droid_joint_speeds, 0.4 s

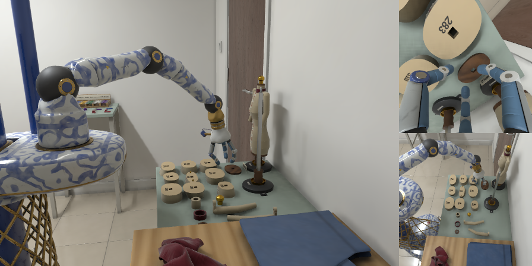R joints -41 74 -17 59 19 38 10, 617 331 58, 21 4 -98, 95 23 21, 52, tips 0 -34 147, 29 17 146, -30 17 147. Torso joints 590. Base. Camera 331 -967 533, 13 96 -26, 99 -14 -2

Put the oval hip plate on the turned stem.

[0.02, 0.05, 0.02, -0.07, 0.00, 0.03, -0.02, 0.63, 0.000, 0.000, 0.000, 0.000, 0.000, 0.000, 0.000, 0.000, 0.000, 0.000, 0.000, 0.000, 0.000]
